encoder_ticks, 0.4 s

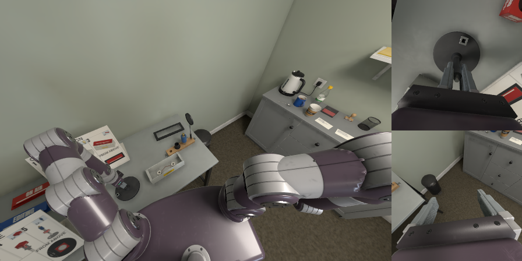R joints 109 3 41 131 96 49 -1, 144 -461 312, 67 -38 -64, -41 -91 10, 94. L joints 29 61 5 114 -26 0 -46, 354 351 91, 1 0 -100, 69 73 1, 19. Torso joints 850. Base. Camera 14 -19 919, 59 -16 -79, -27 -96 0
3290,2078,2514,3544,3142,2608,2034,94,2377,2738,2103,3350,1748,2044,1525,19,850,0,0,2048

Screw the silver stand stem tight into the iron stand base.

3291,2079,2513,3543,3140,2608,2035,94,2377,2711,2157,3318,1470,2046,1253,0,850,0,0,2048
